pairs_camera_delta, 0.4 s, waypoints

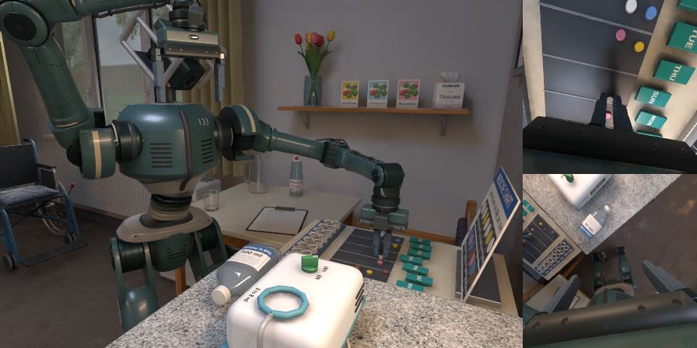R -138 -155 675, 0 97 23, -83 13 -54, 110. L 316 206 899, 0 97 22, 86 11 -49, 12. Base. Camera 1287, 0 -97 -23

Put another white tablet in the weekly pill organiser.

L: position x=-14 y=-27 z=-2 rotation rx=-0.1 ry=+0.0 rz=+0.0 grip=-12 | base forward=+0 left=+0 turn_left=+0.0
